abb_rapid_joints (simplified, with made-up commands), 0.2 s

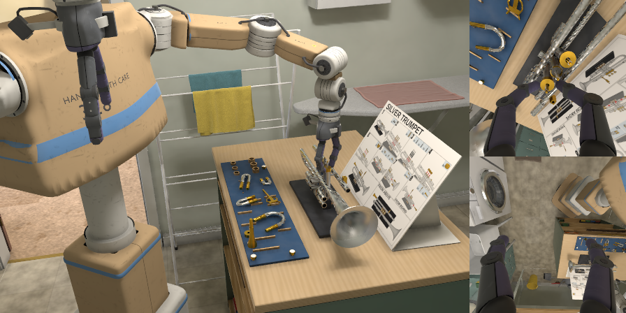R joints 163 27 -124 106 -84 61 27, 297 -259 569, 0 0 -100, -57 82 0, 126, tips 0 -74 146, 0 74 147. L joints 80 42 -100 53 -72 4 -6, 447 451 156, 0 0 -100, 32 95 0, 25, tips 0 21 146, 0 -21 146. Torso joints 717. Base. Camera 728 -716 784, -40 80 -44, 91 42 -6
T_ROB_R: MoveAbsJ [162.7,26.7,-124.1,105.6,-83.9,60.7,27.3], v10, fine, tool0;
T_ROB_R: g_MoveTo 126.1;
T_ROB_R: Set_thumb [0.0,-74.4,146.1];
T_ROB_R: Set_index [0.0,73.6,146.7];
T_ROB_L: MoveAbsJ [79.9,42.0,-100.4,53.1,-71.5,4.3,-6.2], v10, fine, tool0;
T_ROB_L: g_MoveTo 25.0;
T_ROB_L: Set_thumb [0.0,21.1,145.6];
T_ROB_L: Set_index [0.0,-20.5,146.1];
Set_torso [716.7];
Set_base [0.0,0.0,0.0];

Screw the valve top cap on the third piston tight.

T_ROB_L: MoveAbsJ [79.0,42.3,-97.9,52.9,-72.6,2.8,2.5], v50, fine, tool0;
T_ROB_L: g_MoveTo 20.0;
T_ROB_L: Set_thumb [0.0,17.1,145.6];
T_ROB_L: Set_index [0.0,-16.5,146.1];
Set_base [0.1,0.0,0.0];
